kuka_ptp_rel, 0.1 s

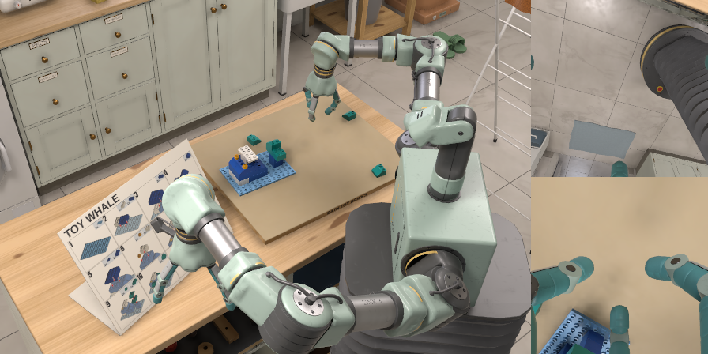R joints 61 103 -63 102 -120 100 19, 297 -625 1001, 7 -8 -99, -66 74 -10, 50, tips 0 -33 147, 28 16 147, -29 17 147. L joints 123 36 -102 86 -107 124 -84, 507 219 1199, 0 0 -100, 0 -100 0, 142, tips 0 82 147, 71 -41 147, -71 -41 147. Torso joints 387. Base. Camera 300 1015 2253, 7 -73 -68, -99 -10 1

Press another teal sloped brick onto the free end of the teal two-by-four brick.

R: PTP_REL {A1 -0.20, A2 1.73, A3 -1.84, A4 -2.93, A5 2.51, A6 -2.27, A7 -4.72}
R: GRIP(50.1)
